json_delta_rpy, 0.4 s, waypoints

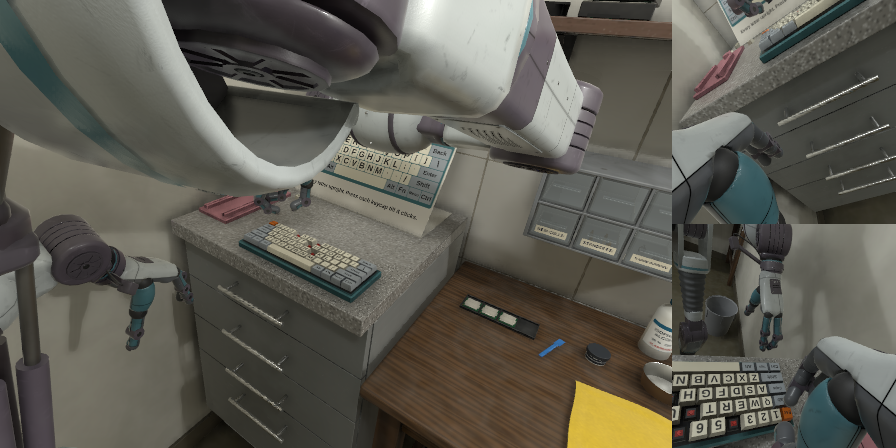R 557 59 935, 4 -8 -100, -62 78 -9, 9, tips 24 37 133, 26 80 136, 9 54 93. L 292 200 782, 2 2 -100, -100 1 -2, 119, tips 22 14 152, 30 -130 154, 6 -130 154. Base. Camera -162 -305 1332, 84 28 -47, 35 -93 7

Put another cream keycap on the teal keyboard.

{"right": {"position": {"x": 90.4, "y": 53.4, "z": -1.8}, "rotation": {"roll": 4.2, "pitch": 3.2, "yaw": -43.7}, "thumb": {"thumb_x": -0.1, "thumb_y": 0.1, "thumb_z": 0.0}, "index": {"index_x": -0.5, "index_y": -0.7, "index_z": -0.5}, "middle": {"middle_x": 0.0, "middle_y": 0.0, "middle_z": -0.8}}, "left": {"position": {"x": 0.5, "y": -0.1, "z": -0.1}, "thumb": {"thumb_x": -0.1, "thumb_y": -0.3, "thumb_z": 0.1}, "middle": {"middle_x": -0.1, "middle_y": 0.0, "middle_z": 0.0}}, "base": {"forward": 0.1, "left": 0.0, "turn_left": 0.0}}
